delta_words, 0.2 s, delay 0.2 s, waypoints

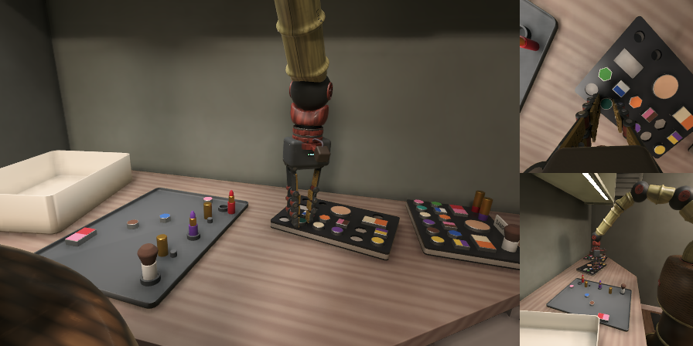R 104 308 644, 0 100 1, 96 0 26, 26. Base. Camera 350, 1 31 95, 100 -2 0

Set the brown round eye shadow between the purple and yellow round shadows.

R right 0 tipaway 0 open 3 B500500500
